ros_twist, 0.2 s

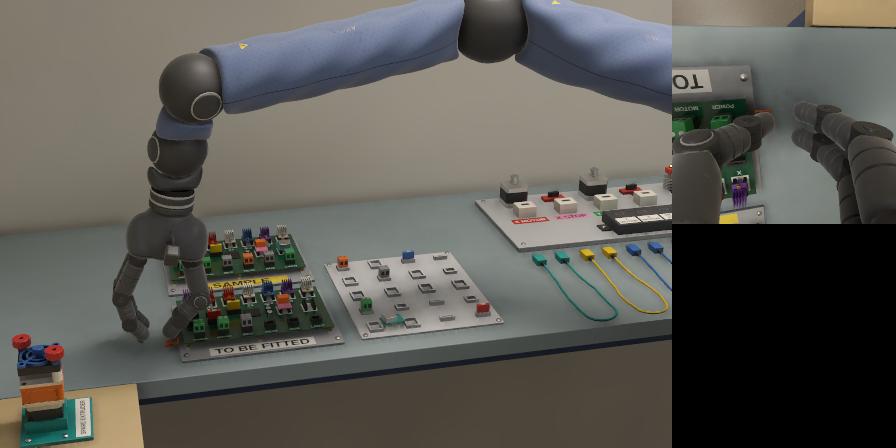R 956 173 32, 14 10 -98, 76 63 17, 17, tips 0 -21 177, 15 18 178, -15 19 178. Base. Camera 6 1235 774, 48 -79 -39, -85 -52 -1

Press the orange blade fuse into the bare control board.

twist: {linear: {x: 0.000, y: 0.001, z: -0.007}, angular: {x: 0.00, y: 0.00, z: 0.00}}
gripper: {position: 0.017}
thumb: {thumb_x: 0.000, thumb_y: 0.000, thumb_z: 0.000}
index: {index_x: 0.000, index_y: 0.000, index_z: 0.000}
middle: {middle_x: 0.000, middle_y: 0.000, middle_z: 0.000}
cmd_vel: {linear: {x: 0.000, y: 0.000}, angular: {z: 0.00}}
